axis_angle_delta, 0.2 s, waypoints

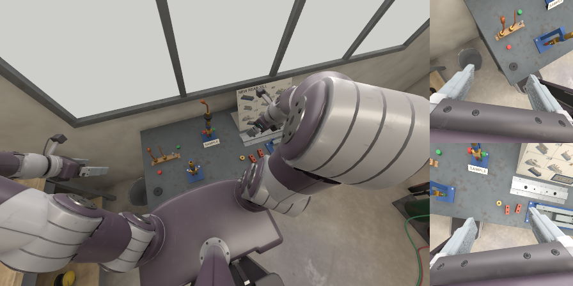R 284 -324 1236, 36 -4 -93, 31 -94 16, 94. L 371 343 1179, 25 -31 -92, -65 -75 7, 94. Base. Camera 7 -24 1726, 47 -18 -87, -36 -93 0

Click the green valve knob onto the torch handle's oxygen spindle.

right position: -0.1 0.0 0.0; rotation: -0.35 -0.89 -0.28 0.1
left position: -0.1 0.0 0.1; rotation: -0.32 -0.93 0.15 0.2
base: 0.9 -0.2 -2.1
